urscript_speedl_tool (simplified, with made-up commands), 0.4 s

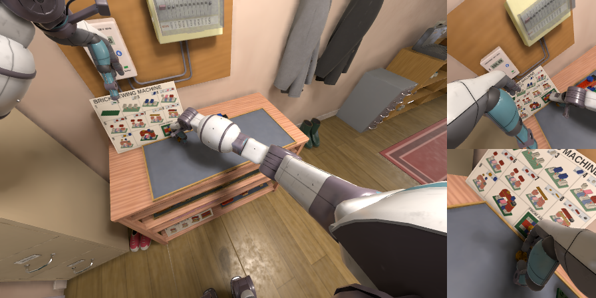R -257 715 640, -1 100 0, -69 -1 73, 12, tips 24 35 133, 26 80 135, 9 55 88. L -324 247 456, 0 100 0, 33 0 -94, 119, tips 22 14 152, 30 -130 154, 6 -130 154. Camera 1496, 0 78 62, 100 0 0

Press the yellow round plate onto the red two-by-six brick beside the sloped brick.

right: speedl(in_tool([-0.022, -0.011, -0.115, -0.01, 0.00, 0.17]), a=5)
right: rq_move(255)
right: set_thumb([0.000, 0.003, -0.001])
right: set_index([0.000, -0.001, 0.000])
right: set_middle([0.000, 0.000, -0.010])
left: speedl(in_tool([0.000, 0.000, 0.000, 0.00, 0.00, 0.00]), a=5)
left: rq_move(0)
left: set_thumb([0.000, 0.000, 0.000])
left: set_index([0.000, 0.000, 0.000])
left: set_middle([0.000, 0.000, 0.000])
